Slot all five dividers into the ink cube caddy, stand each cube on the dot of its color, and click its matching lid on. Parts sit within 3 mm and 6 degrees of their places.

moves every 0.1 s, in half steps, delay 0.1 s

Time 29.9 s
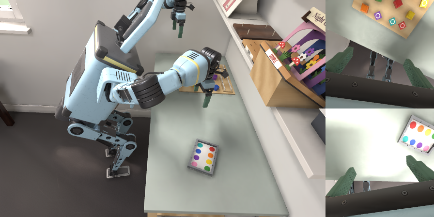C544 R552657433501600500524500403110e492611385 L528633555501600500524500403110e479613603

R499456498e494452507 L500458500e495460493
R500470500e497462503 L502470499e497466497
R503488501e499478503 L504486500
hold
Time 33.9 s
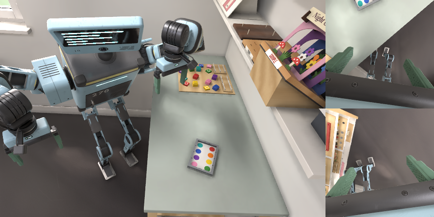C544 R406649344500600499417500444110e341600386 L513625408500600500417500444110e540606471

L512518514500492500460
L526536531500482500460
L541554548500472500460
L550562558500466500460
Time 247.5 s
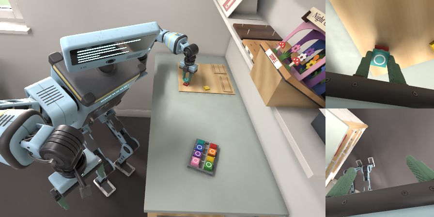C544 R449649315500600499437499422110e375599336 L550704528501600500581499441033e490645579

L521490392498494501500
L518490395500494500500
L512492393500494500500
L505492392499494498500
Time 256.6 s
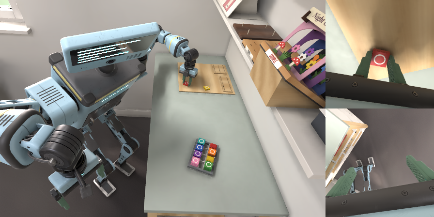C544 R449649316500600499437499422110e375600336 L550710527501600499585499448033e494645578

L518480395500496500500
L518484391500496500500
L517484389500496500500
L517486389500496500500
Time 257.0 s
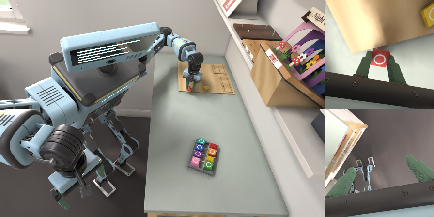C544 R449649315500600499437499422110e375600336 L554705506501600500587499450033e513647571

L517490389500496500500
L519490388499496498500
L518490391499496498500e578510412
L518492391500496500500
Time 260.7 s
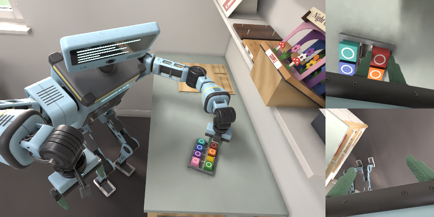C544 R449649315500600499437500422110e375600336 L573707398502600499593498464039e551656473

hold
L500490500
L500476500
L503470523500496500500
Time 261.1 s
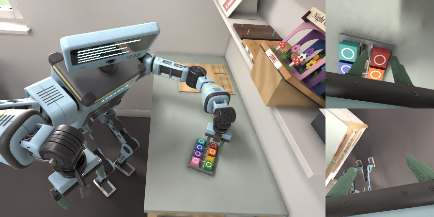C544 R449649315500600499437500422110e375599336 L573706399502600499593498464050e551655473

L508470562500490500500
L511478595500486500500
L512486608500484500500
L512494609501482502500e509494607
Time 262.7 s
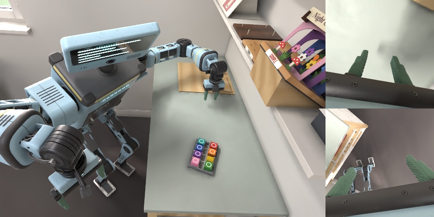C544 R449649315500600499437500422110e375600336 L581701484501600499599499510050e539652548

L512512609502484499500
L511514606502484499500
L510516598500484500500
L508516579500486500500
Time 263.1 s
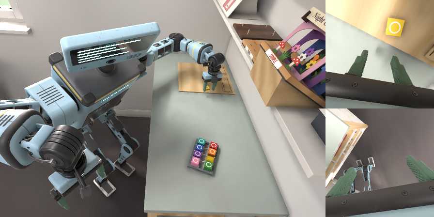C544 R449649315500600499437500422110e375600336 L583703508501600500597499523050e527650560

L506518556500490500500e480500519
L504514531e489506511
L501506513
hold
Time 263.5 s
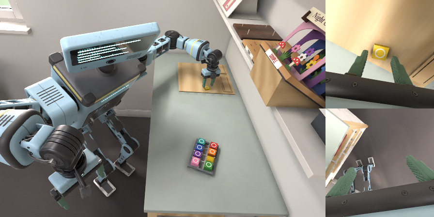C544 R449649315500600499437500422110e375600336 L584707521501600499595499530050e521649565

hold
hold
hold
L500512500
L499522498
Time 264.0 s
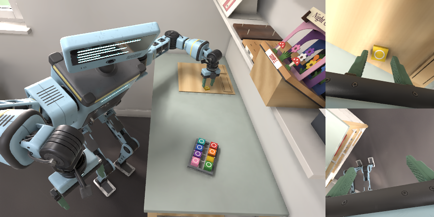C544 R449649315500600499437500422110e375600336 L584707521501600499595499530050e521649565

L499524498
L500520500
hold
L500502500
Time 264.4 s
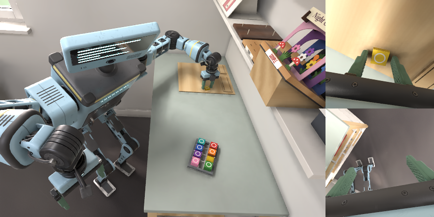C544 R449649315500600499437500422110e375600336 L584712521501600499595499530050e521649565

L500500500500500500460
L500500500500500500460
L500500500500500500460
L500500500500500500466
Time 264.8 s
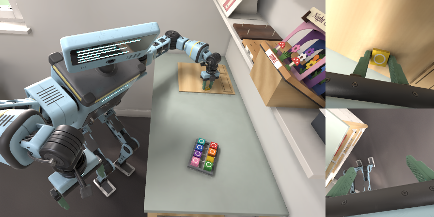C544 R449649315500600499437500422110e375600336 L584712521501600499595499530034e521649565

hold
L500496500
L500490494
L495482467500504500500
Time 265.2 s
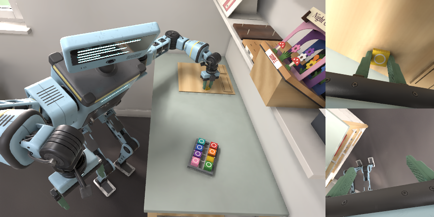C544 R449649315500600499437500422110e375600336 L584711521501600499595499530033e521649565

L491474437501510502500
L488474412501512502500
L487480399500514500500
L485486396500514500500
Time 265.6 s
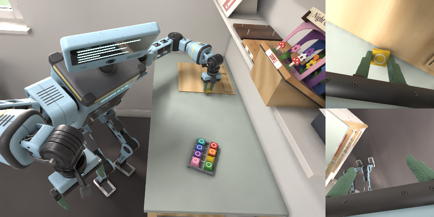C544 R449649315500600499437499422110e375599336 L582706506500600500597500523033e526650561

L484486392500516500500
L486488391500516500500
L486490391500514500500
L486490391500514500500e547502431
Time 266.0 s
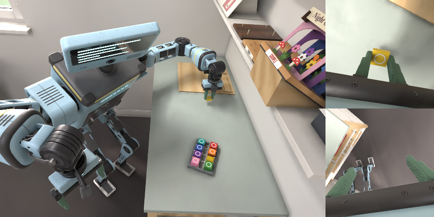C544 R449649315500600499437499422110e375599336 L579703482501600500599499511033e538652549

L484490392500516500500
L483490390499516498500
L486494391499514498500
L486494393498514501500
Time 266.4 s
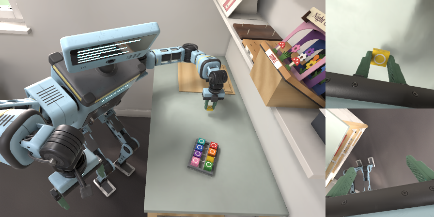C544 R449649315500600499437499422110e375599336 L576702458501600500600499500033e548653532

L485494394498514501500
L484494392500514500500e522494400
L484496392500516500500
L484496392499516498500
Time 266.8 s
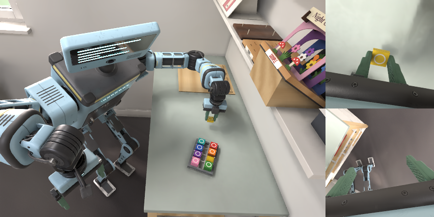C544 R449649316500600499437499422110e375599336 L573700435500600500599500489033e554653511

L485498394499514498500
L484498392500514500500
L484498392500516500500
L484500392497516499500
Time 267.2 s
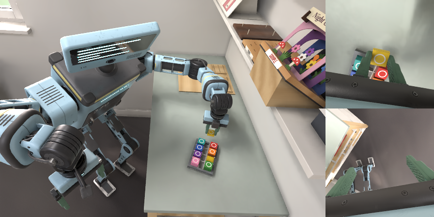C544 R449649316500600499437499422110e375599336 L570700411500600500597500478033e555653488

L485502394497514499500
L486504402499514498500
L486506408499512498500
L489510431500510500500
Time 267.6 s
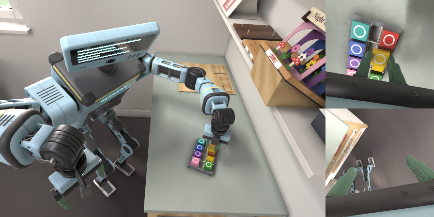C544 R449649315500600499437499422110e375599336 L567700388501600500594499467033e548652465

L493512457
L499508481497502499500
hold
hold
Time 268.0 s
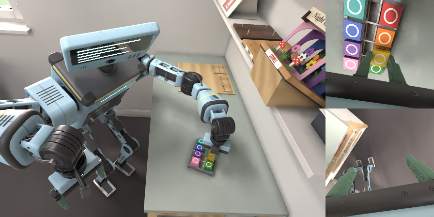C544 R449649315500600499437499422110e375599336 L566702380501600499593499464033e542652453

hold
L500510500
L500520500502500499500
L503524501
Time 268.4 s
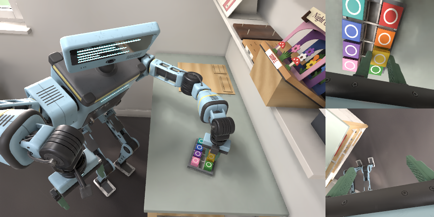C544 R449649315500600499437500422110e375599336 L566704380501600499593499464033e542652454

L502522499
L500520500
L500526500
L501526502
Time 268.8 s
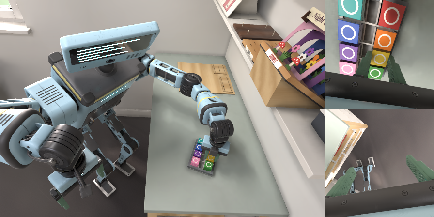C544 R449649316500600499437500422110e375599336 L566706380502600499593498464033e542654453

L501524502
L501514502
L501504502
hold
L501502502
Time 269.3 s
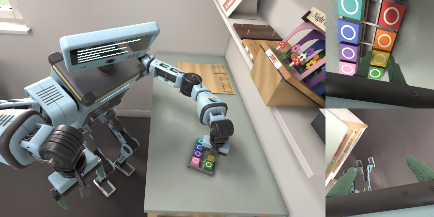C544 R449649315500600499437500422110e375599336 L566706380502600499593498464033e542654453

hold
hold
L501502502500500500517
hold
L500502500
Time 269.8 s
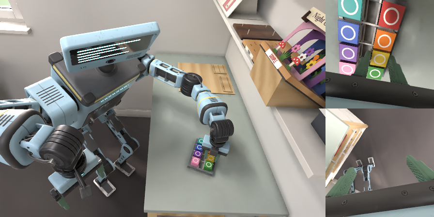C544 R449649315500600499437500422110e375599336 L566706380502600499593498464044e542654454

hold
L499490498
L500472500
L494446507
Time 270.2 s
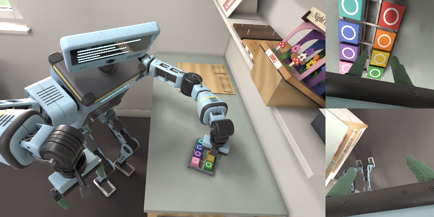C544 R449649315500600499437500422110e375599336 L566705380502600499593498464050e542654454

L487420516
L473418535
L456438557
L447462571
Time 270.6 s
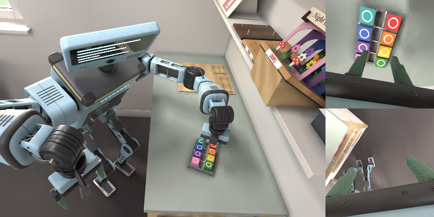C544 R449649315500600499437500422110e375599336 L561689386502600499593498464050e545647458

L446476570
L453484560e520492554
L465492542
L480496525
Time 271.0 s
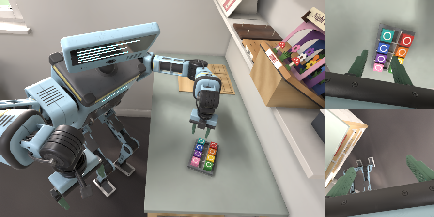C544 R449649316500600499437500422110e375600336 L550684400502600499593498464050e551645474

hold
hold
L497502499502500499500
hold
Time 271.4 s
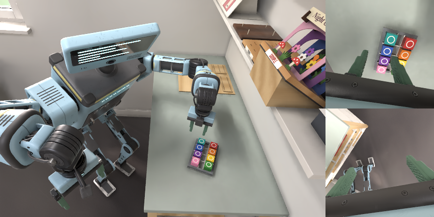C544 R449649315500600499437500422110e375600336 L549684402501600499593498464050e552645477

L500500500
hold
hold
hold
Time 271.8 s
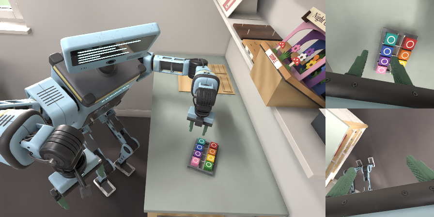C544 R449649315500600499437500422110e375600336 L549684402502600500593498464050e552645476

hold
hold
hold
hold
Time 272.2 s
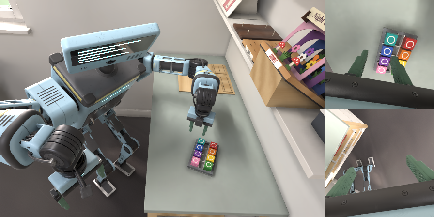C544 R449649315500600499437500422110e375600336 L549684402502600500593498464050e552645476

done
